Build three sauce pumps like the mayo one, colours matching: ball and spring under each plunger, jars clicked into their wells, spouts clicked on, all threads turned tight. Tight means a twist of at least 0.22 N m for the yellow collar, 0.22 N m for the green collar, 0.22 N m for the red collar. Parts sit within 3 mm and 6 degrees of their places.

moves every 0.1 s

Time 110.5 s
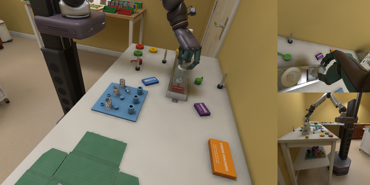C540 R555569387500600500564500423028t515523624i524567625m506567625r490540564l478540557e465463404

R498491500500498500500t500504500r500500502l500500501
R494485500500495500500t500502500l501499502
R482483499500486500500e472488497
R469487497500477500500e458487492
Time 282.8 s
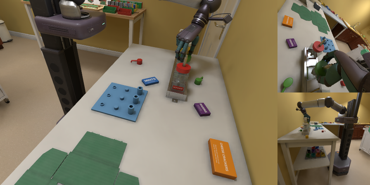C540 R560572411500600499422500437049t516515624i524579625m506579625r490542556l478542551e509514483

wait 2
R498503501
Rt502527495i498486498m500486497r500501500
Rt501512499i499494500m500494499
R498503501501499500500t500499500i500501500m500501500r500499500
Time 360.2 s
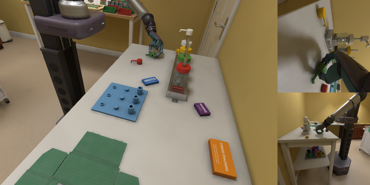C540 R531601474470574440590500456026t515526624i524567626m506567625r490541558l479541553e455505536

R499471500501500499500
R499462499503500498500t500507499i500495499r499501499
R498461499506500496500r499502500
R498465497510500494500t500507499i500496499m500498499r500501500
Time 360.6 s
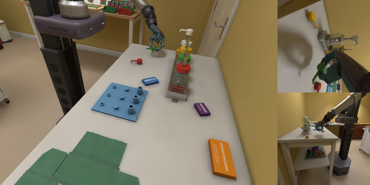C540 R531590474472577443590500456026t514525625i524566625m506567625r490542557l478541552e452496534

R497473497513500493500l500500501
R498481497515500492500r500500501
R498487497516500491500
R498490497516500491500
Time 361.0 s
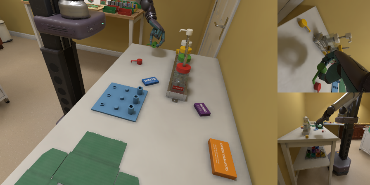C540 R531585474478586455590500456026t514526625i524566625m507568625r490542558l478541553e450484529

R498491497516500491500
R497491497517500491500
R497492497517500491500t501506499
R497491496517500491500
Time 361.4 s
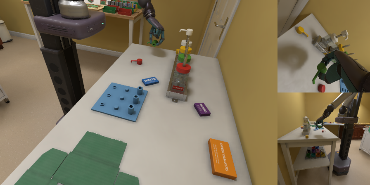C540 R531582474488596474590500456026t514525625i524566625m507568625r490542558l478541553e451473523

R498492496516500491500
R498492496516500491500
R498493497516500491500
R497492497517500491500
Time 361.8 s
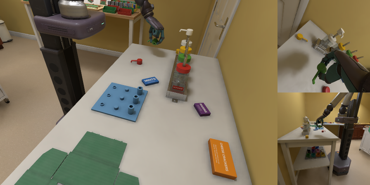C540 R531580474497600492590500456027t514525625i524566625m507568625r490542558l478541553e453463513

R497492497517500491500
R497492496517500491500
R498492496517501491500
R498493497517501491500
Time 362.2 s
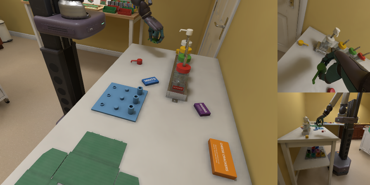C540 R531578474505599509590500456027t514525625i524566625m507568625r490542558l478541553e458453498

R498493497516500491500
R498492497516500491500
R498492497516500491500
R497493497517500491500
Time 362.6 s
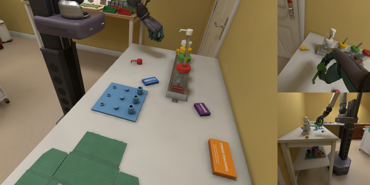C540 R531576474514595527589500455027t514525625i524566625m507568625r490542558l478541553e463448481

R497493497517500490500
R497493497517500490500
R497493498517500491500t502507499r500500501l501499501
R498494498517500491500
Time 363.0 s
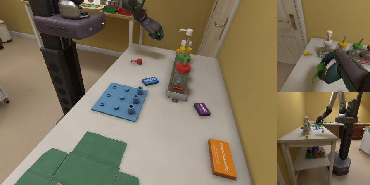C540 R531573474524585546589500455026t515525625i524566625m507568625r490542559l478541553e468447470

R497494498517499491500
R497494497517500491500
R497494497517500491500
R497495497517500491500
